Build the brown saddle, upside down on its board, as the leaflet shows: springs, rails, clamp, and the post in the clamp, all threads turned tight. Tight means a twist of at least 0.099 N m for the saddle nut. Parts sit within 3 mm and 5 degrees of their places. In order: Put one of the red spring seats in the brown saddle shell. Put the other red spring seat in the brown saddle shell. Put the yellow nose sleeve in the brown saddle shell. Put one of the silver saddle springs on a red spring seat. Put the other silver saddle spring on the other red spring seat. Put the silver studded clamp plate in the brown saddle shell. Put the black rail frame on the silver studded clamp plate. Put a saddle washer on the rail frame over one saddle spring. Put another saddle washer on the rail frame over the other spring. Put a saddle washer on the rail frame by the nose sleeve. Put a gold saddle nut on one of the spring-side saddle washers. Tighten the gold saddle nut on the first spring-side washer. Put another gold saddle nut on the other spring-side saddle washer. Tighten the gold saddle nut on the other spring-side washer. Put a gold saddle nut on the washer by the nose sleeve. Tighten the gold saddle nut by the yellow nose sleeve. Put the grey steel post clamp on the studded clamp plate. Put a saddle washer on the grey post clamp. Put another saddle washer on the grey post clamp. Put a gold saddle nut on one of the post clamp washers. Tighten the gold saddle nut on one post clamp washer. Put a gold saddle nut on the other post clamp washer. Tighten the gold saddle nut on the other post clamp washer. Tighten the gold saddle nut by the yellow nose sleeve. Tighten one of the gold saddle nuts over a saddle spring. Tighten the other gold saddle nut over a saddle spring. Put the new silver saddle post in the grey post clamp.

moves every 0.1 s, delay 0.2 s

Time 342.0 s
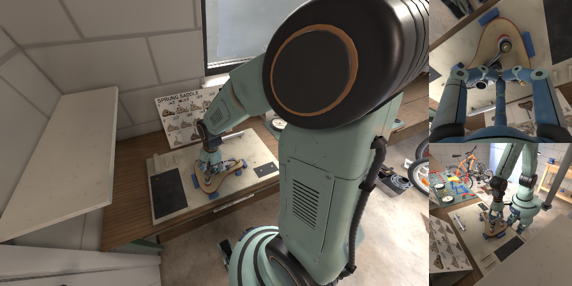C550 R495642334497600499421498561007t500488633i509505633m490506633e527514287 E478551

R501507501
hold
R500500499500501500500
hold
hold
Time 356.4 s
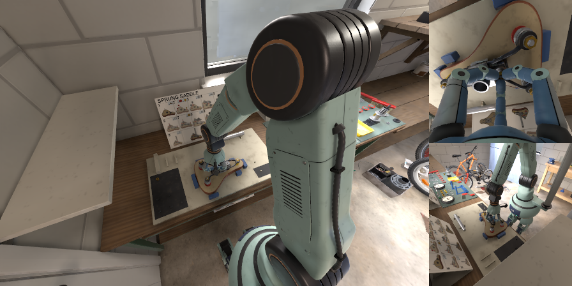C550 R498651338500600501413499549009t500488633i511506635m489507634e524518294 E478551

R500500500500518500500t500501499i498499499m501499499
R500500500500503500500t500499500i501501500m499501500
R500500500500480500500t500497500i503502500m497502500
R500501500500462500500
R500501500500461500500m499501500
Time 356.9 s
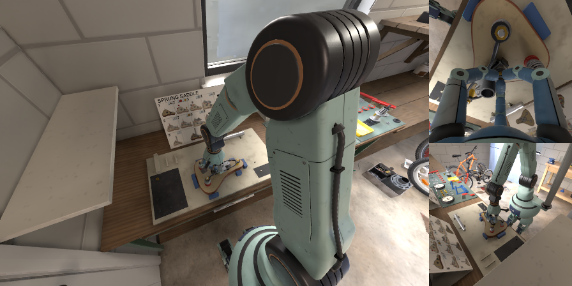C550 R498651338500600501443499582009t500488633i511505634m488507633e524518294 E478551

R500500500500469500500t500505500i494497499m505497499
R500499500500482500500i494497499
R500500500500497500500t500505500i494497499m505497499
R500501500500520500500t500502498i497498497m503498498
R500501500500538500500t500504496i495497495m505496495
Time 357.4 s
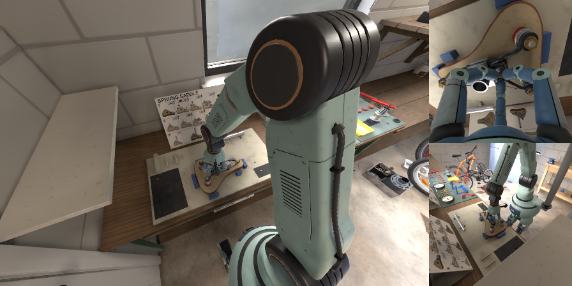C550 R498651338500600501408499539009t500488634i510506634m489507633e524518294 E478551

R500501500500540500500m505496496
R500501500500531500500t500502498i496499497m503497497
R500501500500517500500t500501500i498500500m501499500
R501501500500503500500t500499501i501501501m499501501
R501501500500481500500t500497501i503502501m497502501
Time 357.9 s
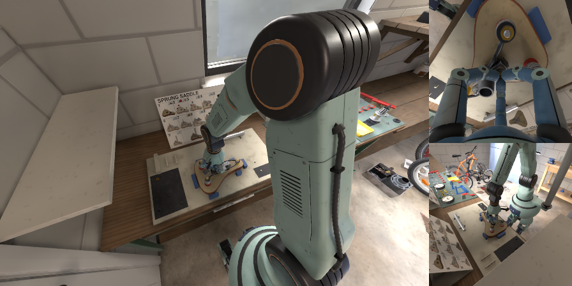C550 R498651338500600501436499577008t500489633i510505633m490507633e524518294 E478551

R500501500499462500500
R500501500499461500500i502501500m498501500
R500500501500468500500t500506499i494497499m505496499
R500499500501482500500i494497499m505496499
R500499500500497500500t500503499i497499499
